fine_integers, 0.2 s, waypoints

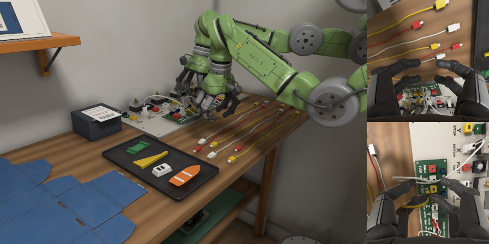R 577 95 91, 9 24 -97, 100 -5 8, 49, tips 19 -31 146, 18 33 146, -18 9 143, -18 -8 143. L 405 180 88, 11 -12 -99, 34 94 -7, 27, tips 18 22 130, 18 -21 131, -18 -21 131, -18 21 131. Base. Camera -28 831 416, 60 -69 -41, -75 -66 1
57748,9544,9116,-21763,-20818,-3571,4859,1882,-3141,14645,1842,3319,14643,-1842,891,14289,-1842,-769,14285,40453,18006,8844,5182,29634,-1480,2672,1840,2166,13030,1842,-2106,13061,-1842,-2112,13062,-1842,2096,13082,0,0,0

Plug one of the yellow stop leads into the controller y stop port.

57785,9532,9134,-21755,-20833,-3585,4832,1885,-3126,14644,1842,3287,14638,-1842,-869,13321,-1842,1007,13321,40464,18004,8834,5174,29642,-1482,2671,1840,2161,13031,1842,-2092,13058,-1842,-2131,13053,-1842,2102,13075,-1,3,4
